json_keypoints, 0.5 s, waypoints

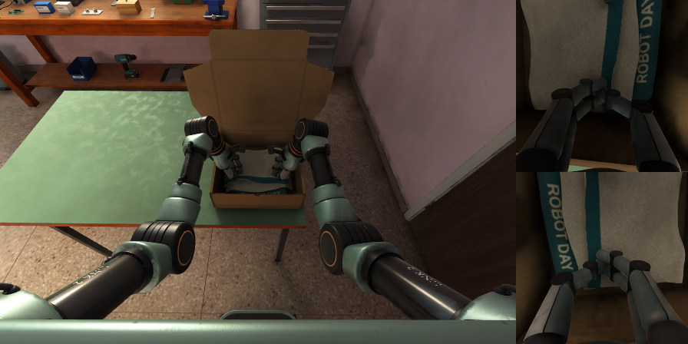R 600 -67 59, 6 34 -94, 100 -3 6, 0, tips 0 0 142, 12 1 145, -12 1 145. L 602 74 66, 7 -34 -94, -100 -1 -7, 0, tips 0 -1 140, 12 -2 144, -12 1 143. Base. Head 0 54. Camera 128 0 732, 58 0 -81, 0 -100 0
{"right": {"points": [591.8, -107.4, 172.1, 589.6, -66.5, 58.8, 609.5, -67.2, 59.9], "thumb": [0.0, -0.4, 141.8], "index": [11.5, 0.6, 144.9], "middle": [-11.5, 0.6, 144.8]}, "left": {"points": [593.6, 115.0, 178.1, 591.7, 74.3, 64.8, 611.6, 74.4, 66.2], "thumb": [0.0, -1.0, 140.2], "index": [11.5, -1.8, 143.9], "middle": [-11.5, 1.0, 143.2]}, "base": [0.0, 0.0, 0.000], "head": [0.001, 0.949]}

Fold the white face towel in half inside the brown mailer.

{"right": {"points": [591.8, -107.4, 172.0, 589.5, -66.6, 58.7, 609.5, -67.3, 59.8], "thumb": [0.0, -4.7, 143.5], "index": [11.5, 5.6, 146.9], "middle": [-11.5, 5.6, 146.8]}, "left": {"points": [584.3, 111.3, 177.1, 581.6, 70.3, 62.9, 617.2, 71.6, 67.2], "thumb": [0.0, 18.3, 144.3], "index": [11.5, -17.5, 147.9], "middle": [-11.5, -17.2, 148.2]}, "base": [0.1, 0.0, 0.000]}
